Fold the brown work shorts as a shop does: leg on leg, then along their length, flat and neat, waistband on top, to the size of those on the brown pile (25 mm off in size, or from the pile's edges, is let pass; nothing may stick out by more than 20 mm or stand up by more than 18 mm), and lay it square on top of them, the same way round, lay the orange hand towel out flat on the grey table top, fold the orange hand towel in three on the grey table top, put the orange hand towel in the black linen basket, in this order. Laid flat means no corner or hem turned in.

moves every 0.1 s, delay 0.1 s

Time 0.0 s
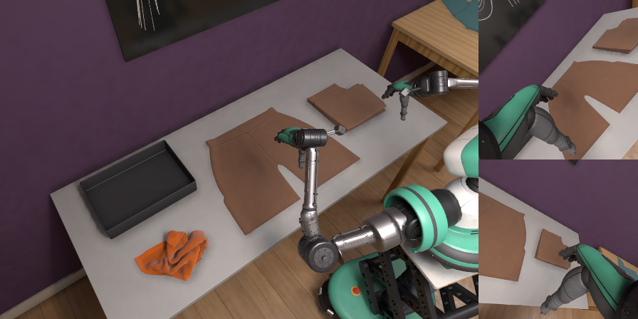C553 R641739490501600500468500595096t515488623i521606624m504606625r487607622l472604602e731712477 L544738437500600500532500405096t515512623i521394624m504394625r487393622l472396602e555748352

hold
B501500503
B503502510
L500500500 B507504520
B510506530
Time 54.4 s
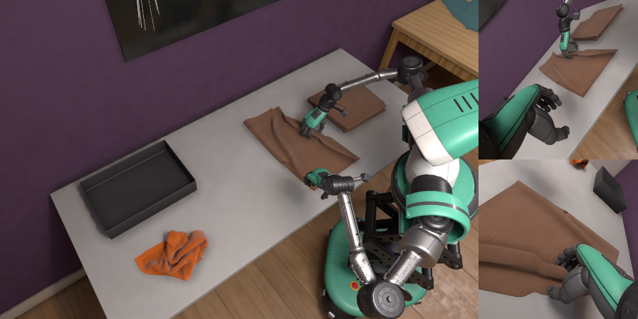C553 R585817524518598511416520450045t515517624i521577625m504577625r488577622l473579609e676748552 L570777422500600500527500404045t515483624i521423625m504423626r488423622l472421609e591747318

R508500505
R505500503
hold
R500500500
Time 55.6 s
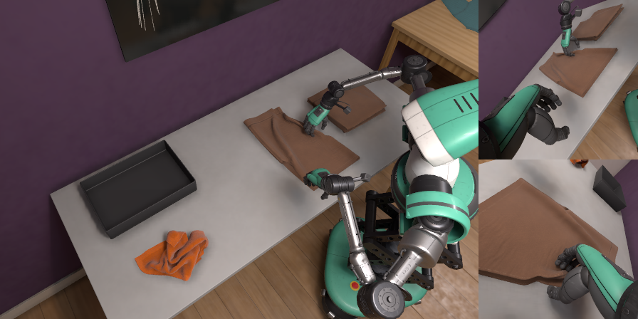C553 R588816528518598511416521450045t515517624i521577625m504577625r488577622l473579609e680747551 L570777422500600500527500404045t515483624i521423625m504423626r488423622l472421609e591747318

R496499517
R496499519
R495498521
R494498522
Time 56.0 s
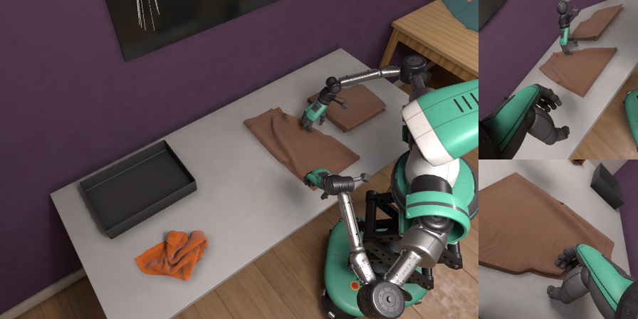C553 R587816535518598510416521450045t515517624i521577625m504577625r488577622l473579609e679747551 L570776422500600500527500404045t515483624i521423625m504423626r488423622l472421609e591747318

R494496522m499500500
R496495520
R499493513500503501500
R501491506499506502500
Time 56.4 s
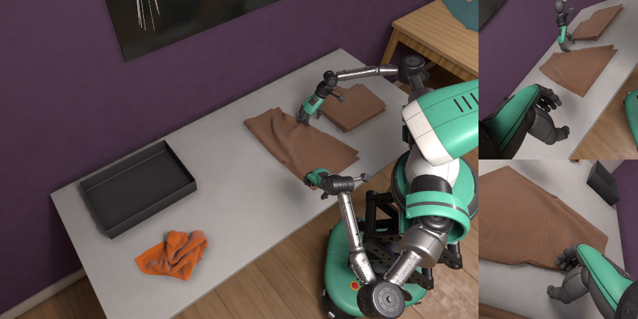C553 R584815544518598510416521450045t515517624i521577625m504577625r488577622l473579609e677747552 L570777422500600500527500404045t515483624i521423625m504423626r488423622l472421609e591747318

R502487502499508502500
R503484500499508502500
R503482498500508502500
R504480498500508502500
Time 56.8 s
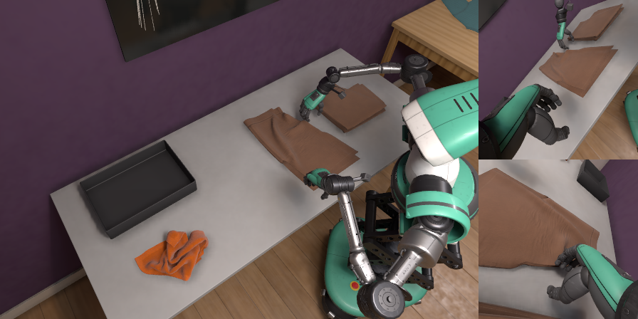C553 R585809545516598507410517460045t515517624i521577625m504577625r488577622l473579609e682745551 L570777422500600500527500404045t515483624i521423625m504423626r488423622l472421609e591747318

R504479497499507502500
R505478496499507501500
R505480495499506501500
R504481496499505501500
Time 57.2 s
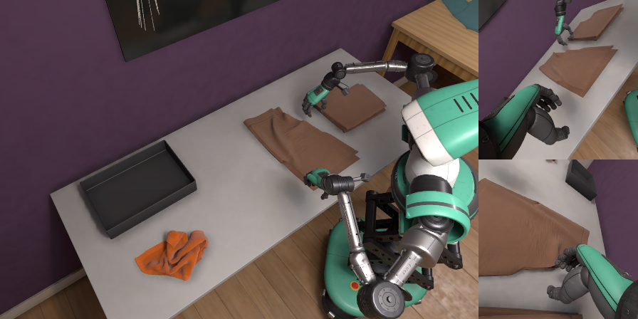C553 R587801544514599505406515469045t515517624i521577625m504577625r488577622l473579609e686743550 L570777422500600500527500404045t515483624i521423625m504423626r488423622l472421609e591747318

R503489497499503501500
hold
R500500499
hold
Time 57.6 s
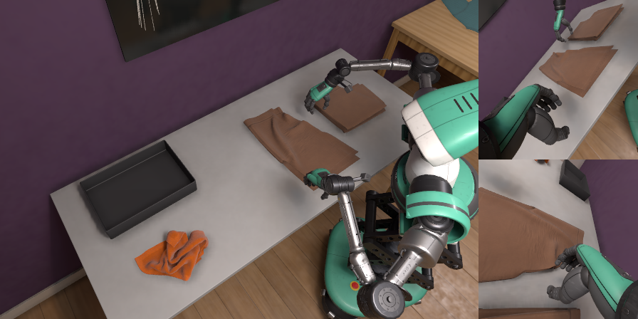C553 R588797543513599504405513473045t515517624i521577625m504577625r488577622l473579609e688743550 L570776422500600500527500404045t515483624i521423625m504423626r488423622l472421609e591747318

R500499500 L500500501t500502500i500497500m500497499r500497500l500497500
R500499501 L502501506500501500500t500508500i500492500m500492499r500492500l500492500
R499498501 L504503512500503500500t500513500i500487500m500486500r500487500l500487499
R497498501 L505505517500504500500t500517500i500484500m500484500r500484500l500486497
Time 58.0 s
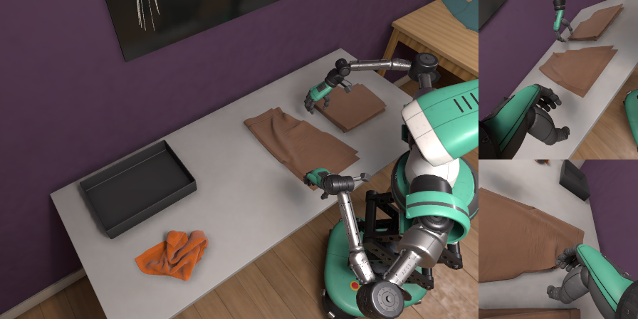C553 R587796543513599504405514473045t515517624i521577625m504577625r488577622l473579609e688743550 L570777423500600500527500404050t515486624i521420625m504420625r488420622l472417609e590747319

R497498502 L505506520500505500500t500515500i500485500m500485500r500486500l500488496
R497498502 L505506521500505500500t500510500r500491500
R498498502500500501500 L506507522500505500500e485502519
R497498502 L507508524500506500500
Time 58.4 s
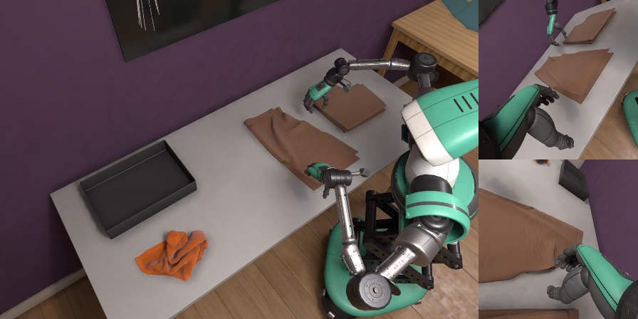C553 R586796543513599504405514473045t515517624i521577625m504577625r488577622l473579609e686743550 L572779432500600500519500402089t515505624i521401626m504401625r487401622l472402606e583749327

R497498502 L508508525500506500500
R497497502 L509509526501506500500
R497497502500500501500 L509510527501507500500
R496497502 L510511528500507500500
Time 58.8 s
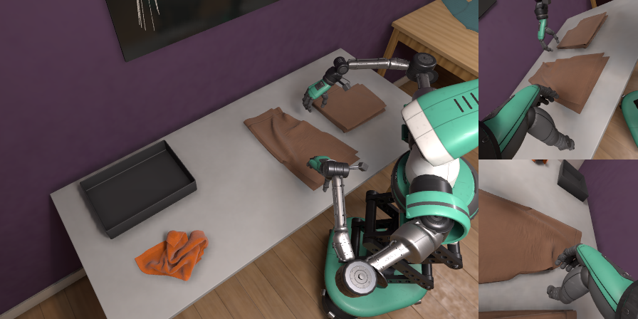C553 R585795544512599504405513473045t515517624i521577625m504577625r488577622l473579609e686743550 L575783441500600500512500401090t515506624i521401626m504401625r487401622l472402606e578751335

R496497503 L510511528500507500500
R496497503499500501500 L510511528501507501500
R496497503 L511512529501508501500e490504527
R496496502500500501500 L512513529500508500500
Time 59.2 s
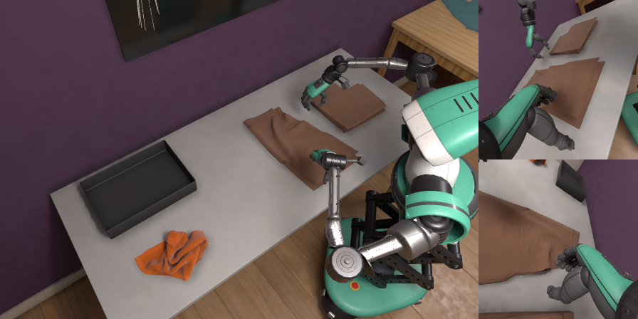C553 R583794545511599503404512473045t515517624i521577625m504577625r488577622l473579609e684743550 L579788453500600500501500400090t515506624i521401626m504401625r487401622l472402605e573754346

R496496502 L512513528500508500500
R496496503500500501500 L512513528501507500500
R496497503 L513513528501507500500
R496497502500500501500 L514514528500508500500
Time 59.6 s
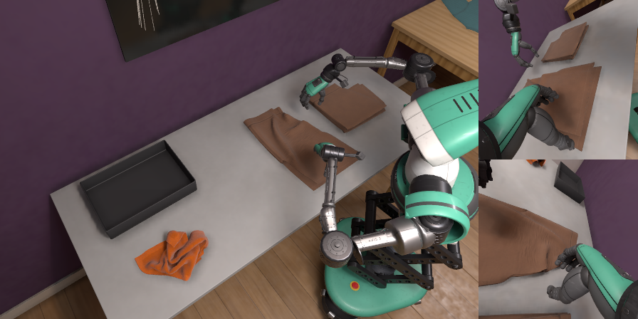C553 R581793546510599503404510473045t515517624i521577625m504577625r488577622l473579609e683744551 L584793465500600500490500400090t515506624i521401626m504401625r487401622l472402605e570756359

R496497502 L515514529500508500500
R496497503500500501500 L515513530501508500500
R497497503 L517513531501508500500
R497497502 L517513530501508501500e503504532
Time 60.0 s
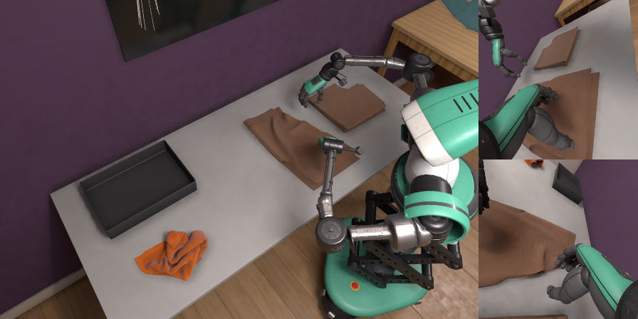C553 R580792547509600503404509473045t515517624i521577625m504577625r488577622l473579609e682744551 L590799477500600500479500402090t515506624i521401626m504401625r487401622l472402605e569760372

R497497502 L517513529500507501500e504503531
R496497502500500501500 L515513525500507500500e506504527
R497498502 L513514521501507500500
R497497502499500501500 L509514516501507500500
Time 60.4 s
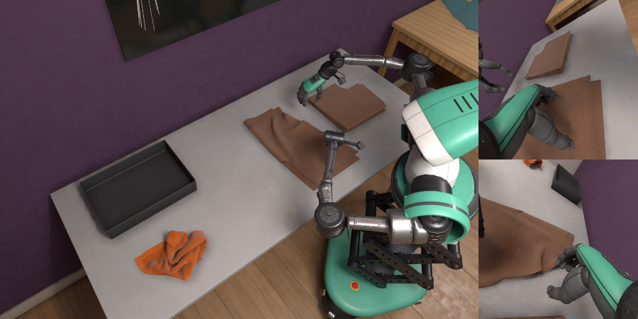C553 R578790549508600503404508473045t515517624i521577625m504577625r488577622l473579609e680744551 L597805490500600499467499406090t515506624i521401626m504401625r487401622l472402605e572762387

R498498502 L507515511501506500500
R497498502 L504515506501504500500
R497498501 L501515502500503500500
R498497501 L500516500
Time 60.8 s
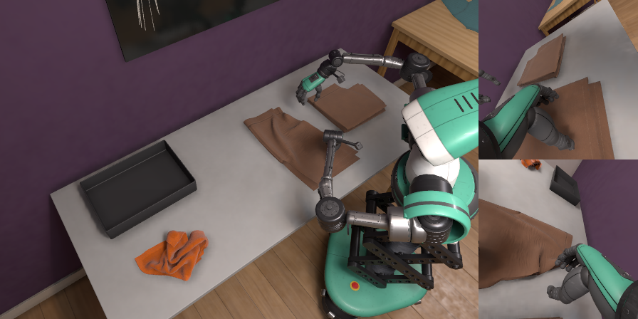C553 R577790549507600502404508473045t515517624i521577625m504577625r488577622l473579609e680744551 L599811494500600500460500408090t515506624i521401626m504401625r487401622l472402605e574765391

R498498501500500501500 L500516500
L501510500
hold
L500500499
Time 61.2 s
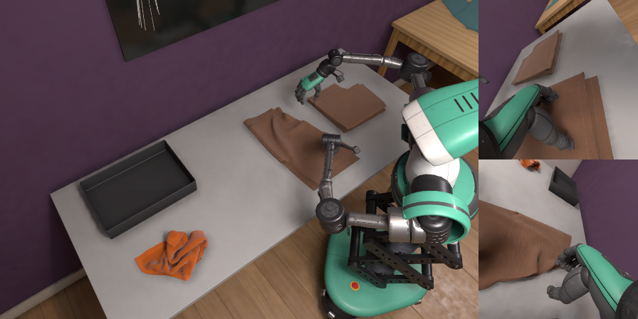C553 R576789550507600502404507473045t515517624i521577625m504577625r488577622l473579609e679744551 L600817494500600500459500409090t515506624i521401626m504401625r487401622l472402605e575768391

hold
hold
L500500500
L500501500
L500501499500501500500
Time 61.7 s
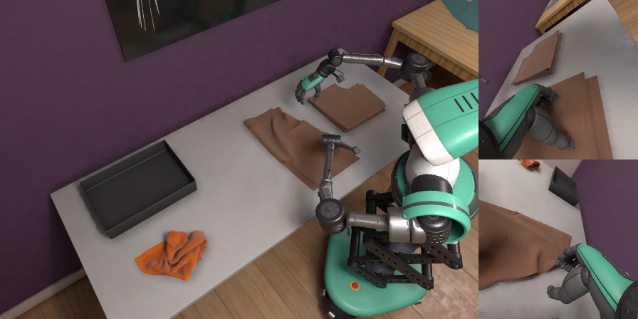C553 R576789550507600502404507473045t515517624i521577625m504577625r488577622l473579609e679744551 L600817494500600500459500409090t515506624i521400626m504400625r487401622l472402605e575768391

L500500497500502500500
L500500496500502500500
L501500495500502500500
L501500494
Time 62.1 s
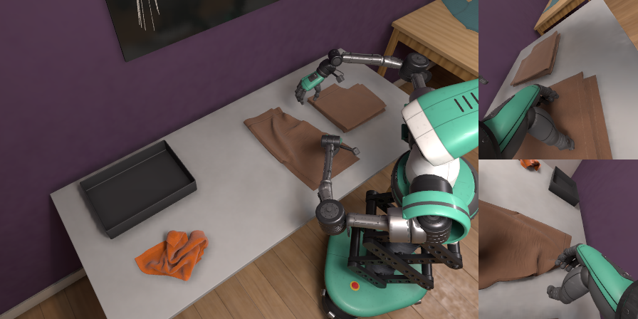C553 R576789550507600502404507473045t515517624i521577625m504577625r488577622l473579609e679744551 L600817493500600500457500410090t515506624i521400626m504400625r487401622l472402605e574768390

L501500494500501500500
Lt501500500i500501500
hold
Lm501501501
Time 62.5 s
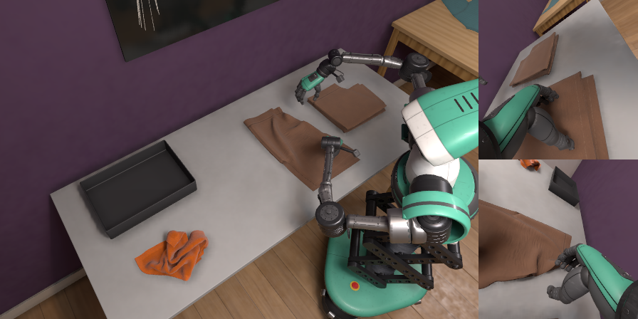C553 R576789550507600502404507473045t515517624i521577625m504577625r488577622l473579609e679744551 L600817491500600500456500410090t515505624i521401625m504400625r487401622l472402605e574769389

hold
Rt500497500i500503500m500503500r500503500l500503500 L500498499t500497500i500503500m500504500r500502500l500503501
R499500501t500492500i500508500m500508500r500508500l500508500 L500491498t500495500i500505500r500504500l500505502
R498501503500500499500t500490500i500510500m500510500r500510500l500507500 L499482498500499500500t500495500m500504500
R497502504i500507500r500507500 L499475497500498500500t500496500i500504500m500505500r500504500
R497502505501499499500l500502500 L498473496500498500500t500492501i500504501m500503500r500506500l499499500e494485496
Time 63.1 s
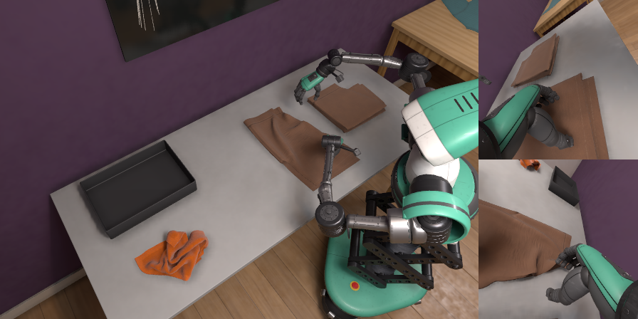C553 R576790550507600502404507473058t515510625i521584626m503584625r488584622l473587609e678744551 L600814491500600500456500410081t515501624i521406626m504404625r488404622l473409608e573767388

R496503505l500502500 L497474494500497500500t501475500i500513501m500507500r500506500l499500500
R495503505501499499500 L496477492500496500500t500497500i500501500m500501500r500501500l499497499
R495503506 L496480490500494500500t500489499i500506500m500505500l500497499
R495503507500499499500 L495482489500492500500t499514499i500493499m500498500
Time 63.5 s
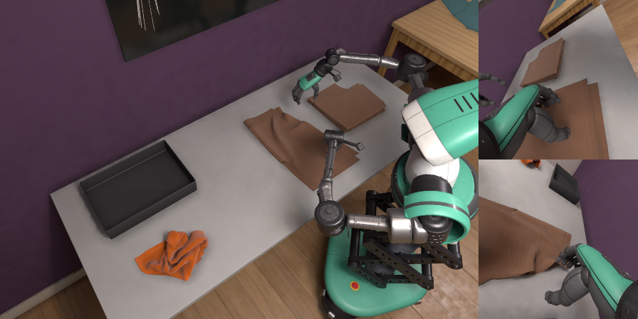C553 R574791553508600503405509472065t515507624i521587626m503587625r488587622l473589609e676745552 L598803489500600500460500408057t516485625i521415626m504410625r488410622l472409609e571762386

R495504507500499499500 L493482487499491500500
R495504507501499499500 L492482484499491500500
R495504507501499499500 L491482481500491500500
R494504507501499498500e492499500 L489482478500490500500
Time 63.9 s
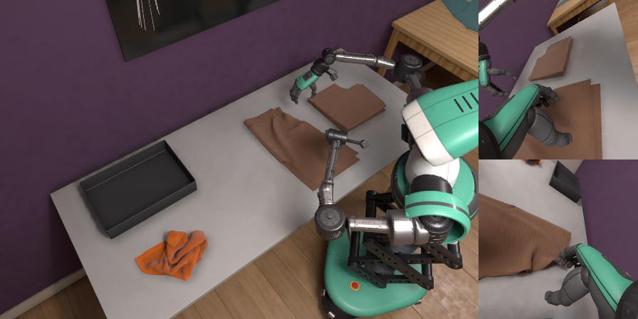C553 R572793556510599503405511470065t515506624i521587626m503587625r488587622l473589609e672746552 L596796483500600500472500404074t515497624i521408626m504408625r488408622l472406608e570758380

R494504508 L488483475500490500500
R494504508501499499500 L487483473500490500500
R495505508501499498500 L485484470499490500500e500489468
R494504507 L484484467499490500500e502489465
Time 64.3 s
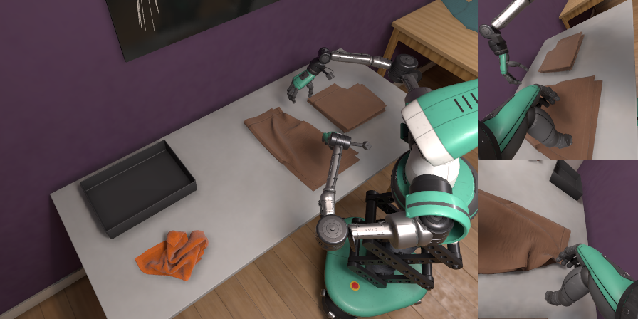C553 R570795559512599504406513469065t515506624i521587626m503587625r488587622l473589609e668746552 L591789473500600501486501401075t514498624i521408625m504408625r488408622l472406608e569755369

R494504508500499499500 L483486464499490500500e505492462
R494505508501499499500 L481487462500490500500e508494461
R494505508501499499500 L480488461500490499500e511494459
R494504507501499498500 L480490459499490499500
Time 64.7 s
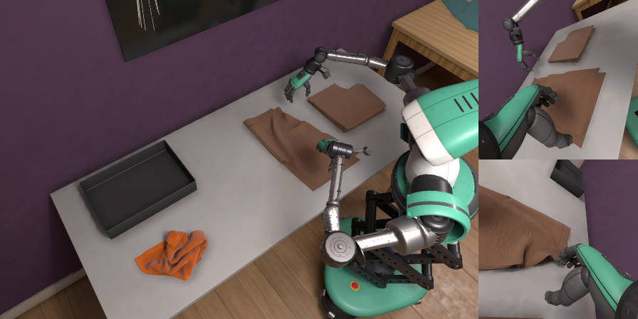C553 R567797562514599505406515468065t515506624i521587626m503587625r488587622l473589609e664747552 L584783459499600501501501400075t514498624i521408625m504408625r488408622l472406608e571751353

R495503507 L479491458499490500500
R495504507501499499500 L479492457499491500500
R495504507 L478493457500491500500
R495504507500499499500 L478494457500491500500
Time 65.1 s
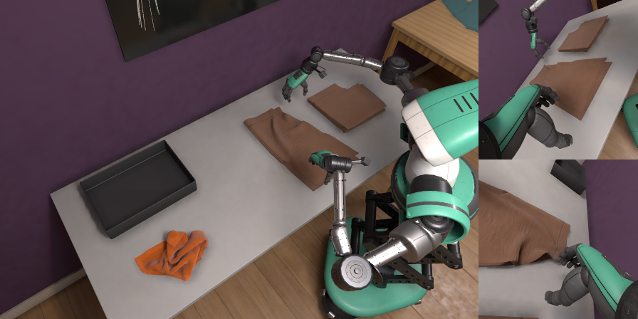C553 R565799565517598506407518467065t515506624i521587626m503587625r488587622l473589609e659748551 L575779441500600500515500401075t514498624i521408625m504408625r488408622l472406608e578750335

R495503507500499499500 L479496458499492500500
R496503506501499499500 L480497459499493500500
R496503505501499499500 L480497461500493500500
R496503505 L481498463500493500500
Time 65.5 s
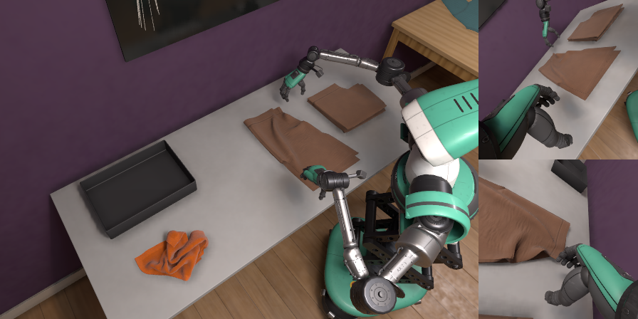C553 R563801568518598507408519466065t515506624i521587626m503587625r488587622l473589609e654749550 L565777422500600500528500404075t514498624i521408625m504408625r488408622l472406608e592748317

R496502505500500499500 L483499466499494499500
R497502504 L485499471499495500500
L491500482
R500500501 L497500493500499500500
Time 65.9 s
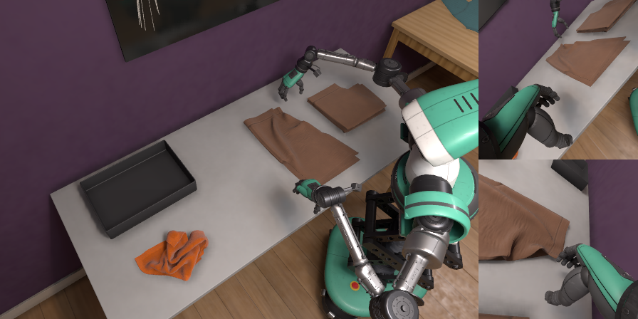C553 R562802570519598507408521465065t515506624i521587626m503587625r488587622l473589609e652749550 L559776409500600500535500406075t514498624i521408625m504408625r488408622l472406608e599747312

hold
hold
hold
hold
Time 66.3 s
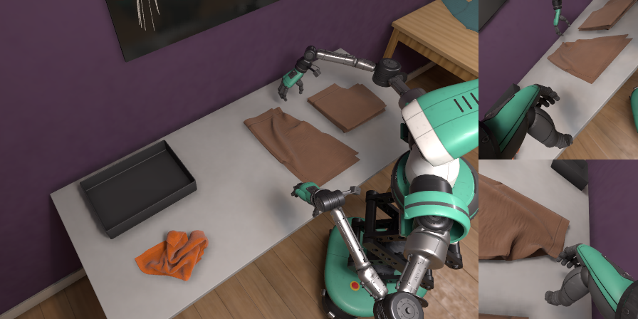C553 R562802570519598507408521466065t515506624i521587626m503587625r488587622l473589609e652749550 L559776408500600500535500407075t514498624i521408625m504408625r488408622l472406608e601747311

R500503500501497500500
R499507501501495500500
R498510501500493500500
R498512501500493500500
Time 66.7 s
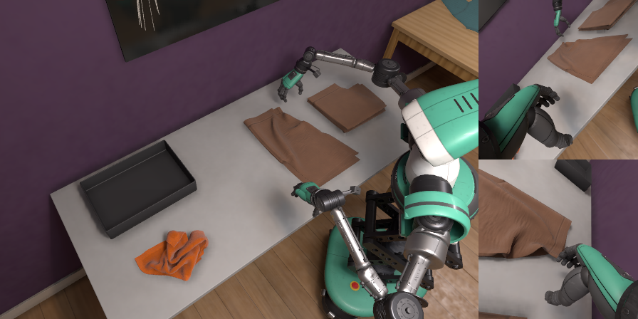C553 R561804571519598509410521461065t515506624i521587626m503587625r488587622l473589609e651749549 L559776408500600500535500407075t514498624i521408625m504408625r488408622l472406608e600747311

R498515501500492500500
R498516501500492500500
R498517500500494500500
R499517499500497500500
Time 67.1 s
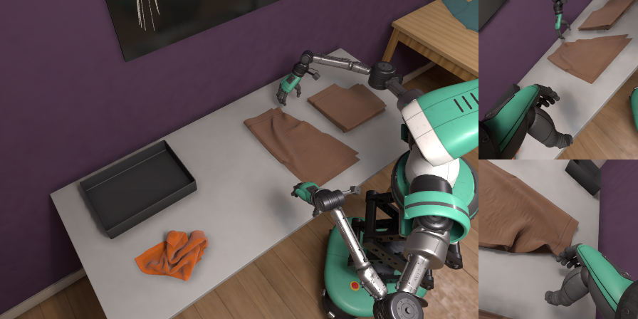C553 R561810571518598510415521451065t515506624i521587626m503587625r488587622l473589609e647752548 L559776408500600500535500406075t514498624i521408625m504408625r488408622l472406608e600747311

R499516499
R499513499e498501499
hold
R500502500
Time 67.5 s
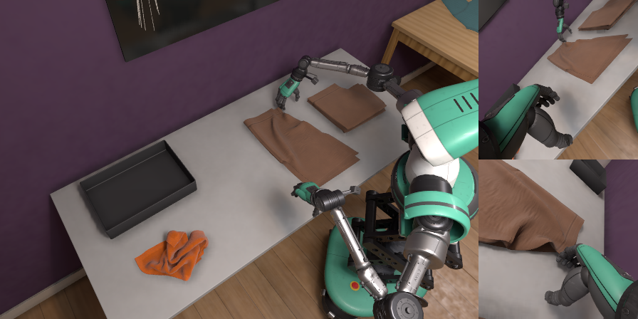C553 R560816571518598511416521450065t515506624i521587626m503587625r488587622l473589609e646753547 L559776408500600500535500406075t514498624i521408625m504408625r488408622l472406608e600747311

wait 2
R498499499
R496499498
R494499498
R494499497
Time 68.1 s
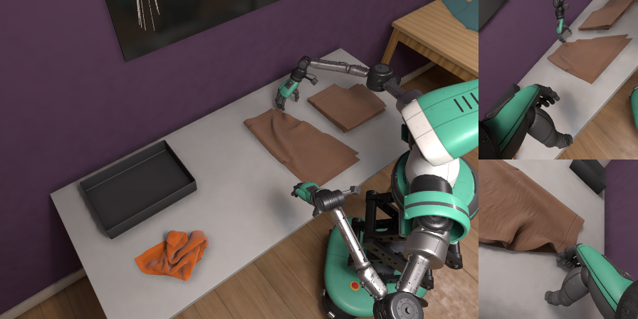C553 R559816570518598510416521450065t515506624i521587626m503587625r488587622l473589609e645753547 L559776408500600500535500406075t514498624i521408625m504408625r488408622l472406608e600747311

R493500497
R492500497
R492500498
R491499498
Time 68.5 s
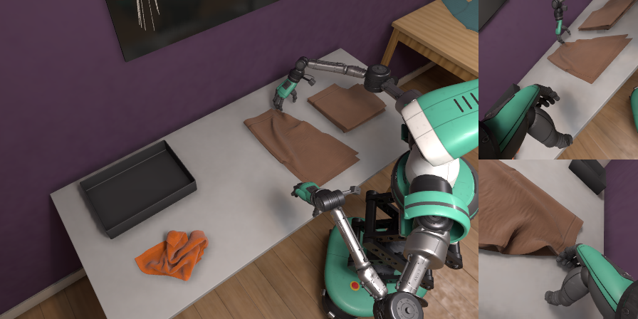C553 R556816569518598510416521450065t515506624i521587626m503587625r488587622l473589609e642754546 L559776408500600500535500406075t514498624i521408625m504408625r488408622l472406608e600747311

R491499499
R491499499
R492500500
R492500500
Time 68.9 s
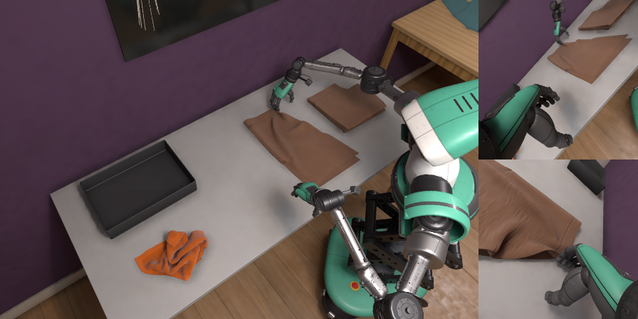C553 R553816569518598510416521450065t515506624i521587626m503587625r488587622l473589609e638754544 L559776408500600500535500406075t514498624i521408625m504408625r488408622l472406608e600747311

R493499500
R494499500
hold
hold
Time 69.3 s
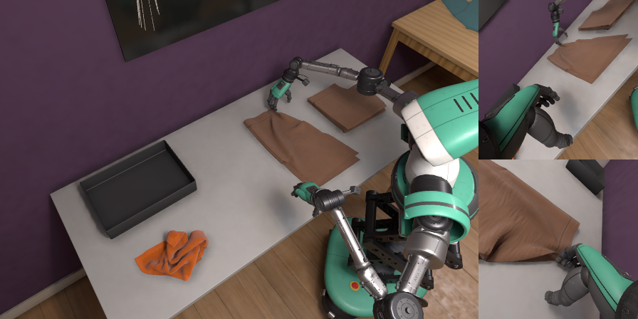C553 R550816569518598510416521450065t515506624i521587626m504587625r488587622l473589609e633754541 L559776408500600500535500406075t514498624i521408625m504408625r488408622l472406608e600747311

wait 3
R500500500
hold
hold
R504492500
R507484501
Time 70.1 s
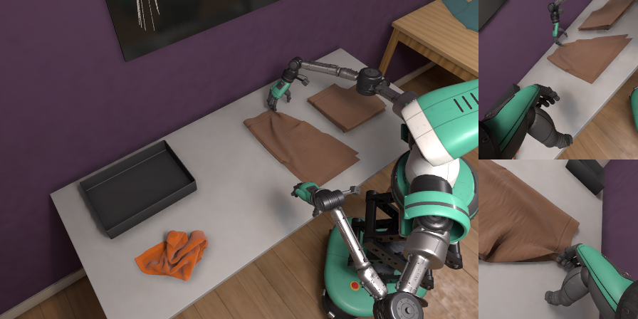C553 R550816569518598511416521450065t515506624i521586626m504587625r488587622l473589609e633754541 L559776408500600500535500406075t514498624i521408625m504408625r488408622l472406608e600747311

R509481500
R510484498500502500500
R510489497500506500500
R509492496500511500500
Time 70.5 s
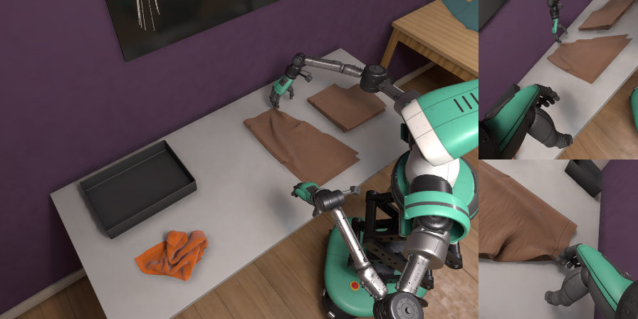C553 R553809569518598510415521452065t515506624i521587626m504587625r488587622l473589609e641752546 L559776408500600500535500406075t514498624i521408625m504408625r488408622l472406608e600747311

R510495494500513500500
R511495493499514500500
R511496492499514500500
R511496491500515500500
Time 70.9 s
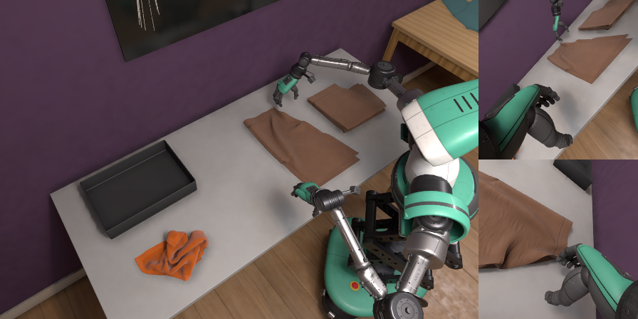C553 R557807566519598507408521466065t515506624i521587626m504587625r488587622l473589609e648751548 L559776408500600500535500406075t514498624i521408625m504408625r488408622l472406608e600747311

R512496490500516499500
R512497489499516499500e521492504
R512497489499516500500
R512497488500517500500
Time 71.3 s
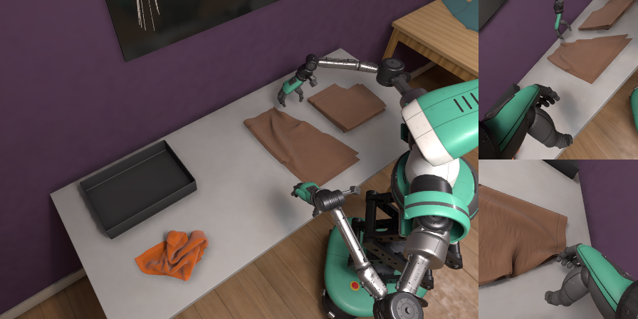C553 R561806562521598503403521487065t515506624i521587626m504587625r488587622l473589609e657749551 L559776408500600500535500406075t514498624i521408625m504408625r488408622l472406608e601746311

R512499488500517500500
R510499488500516500500
R510500488499516499500
R510501486499516499500
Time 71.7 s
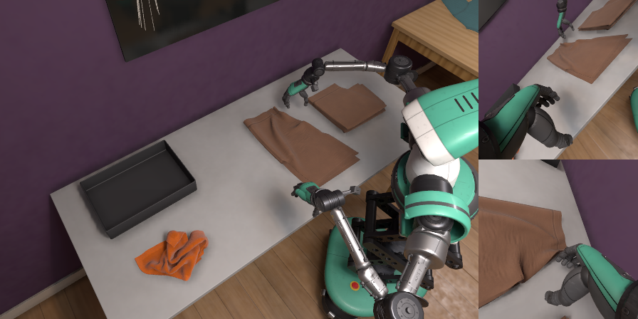C553 R566805557520598498403520511065t515506624i521587626m504587625r488587622l473589609e664747552 L559776408500600500535500406075t514498624i521408625m504408625r488408622l472406608e601746311

R509503486500516500500
R508505485500516500500
R508506486500515499500
R508507487499514499500
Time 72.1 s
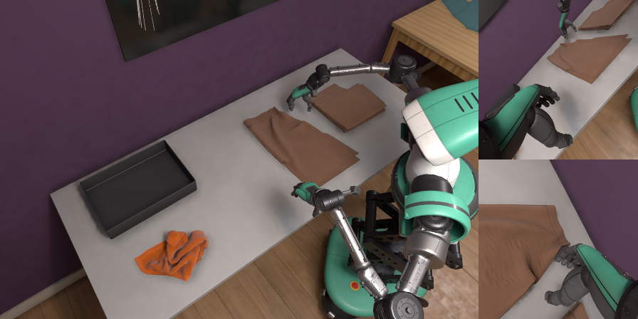C553 R570806550519598493409520535065t515506624i521587626m504587625r488587622l473589609e669747552 L559776408500600500535500406075t514498624i521408625m504408625r488408622l472406608e601746311

R506508488500513500500
R505509490500513500500
R504510492500510500500
R503512494499507500500
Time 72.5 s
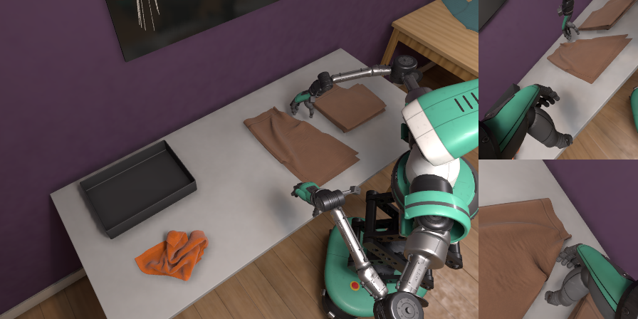C553 R572809546518598490416520550065t515506624i521587626m504587625r488587622l473589609e669747552 L559776408500600500535500406075t514498624i521408625m504408625r488408622l472406608e601746311

R502516495
R502517497500501500500
R501512498
hold
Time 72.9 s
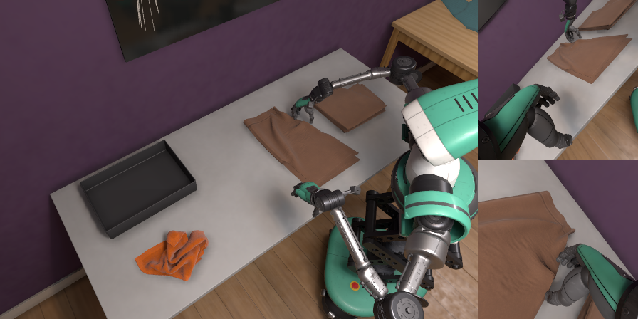C553 R573816544517598488419521555065t515506624i521587626m504587625r488587622l473589609e669749552 L559776408500600500535500406075t514498624i521408625m504408625r488408622l472406608e601746311

hold
hold
R502500497
R503500494
R504500492
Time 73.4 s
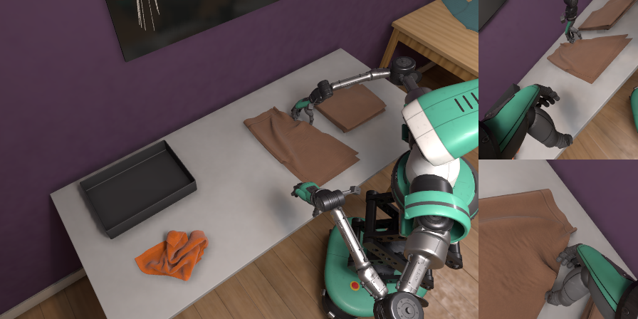C553 R574816543517598488419520555065t515506624i521587626m504587625r488587622l473589609e669749552 L559776408500600500535500406075t514498624i521408625m504408625r488408622l472406608e601746311

R505499491
R506499491
R506500492
R506500492
